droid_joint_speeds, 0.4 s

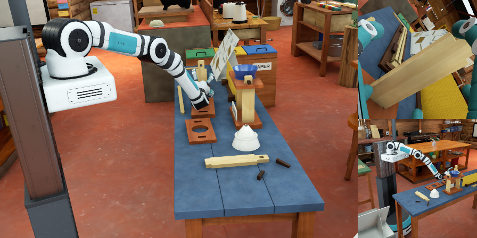R joints -27 101 42 135 62 -65, 715 506 130, 41 91 0, 91 -41 0, 135, tips 0 -75 147, 72 -24 147, 45 62 147, -45 62 147, -72 -24 147. Torso joints 887. Base. Camera -11 -1106 713, 32 86 -40, 92 -37 -7

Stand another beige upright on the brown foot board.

[0.11, -0.60, 0.87, -0.20, -0.09, -0.29, 0.18, 0.000, 0.008, 0.002, -0.017, 0.006, 0.001, -0.009, -0.016, 0.001, 0.009, -0.015, 0.001, 0.017, 0.006, 0.001, 0.000, 0.000, 0.000, 0.000]
